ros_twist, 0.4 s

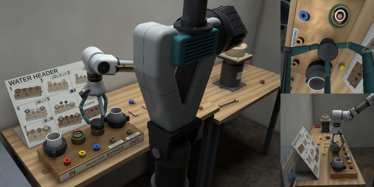R 455 -25 100, 1 1 -100, 98 -19 1, 52, tips 0 -31 199, 29 17 199, -28 17 199. Base. Camera -442 513 787, 67 -58 -47, -65 -76 1

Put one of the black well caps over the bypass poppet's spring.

twist: {linear: {x: 0.002, y: 0.002, z: 0.001}, angular: {x: 0.00, y: 0.00, z: -1.29}}
gripper: {position: 0.037}
thumb: {thumb_x: 0.000, thumb_y: 0.000, thumb_z: 0.000}
index: {index_x: 0.000, index_y: 0.000, index_z: 0.000}
middle: {middle_x: 0.000, middle_y: 0.000, middle_z: 0.000}
cmd_vel: {linear: {x: 0.000, y: 0.000}, angular: {z: 0.000}}
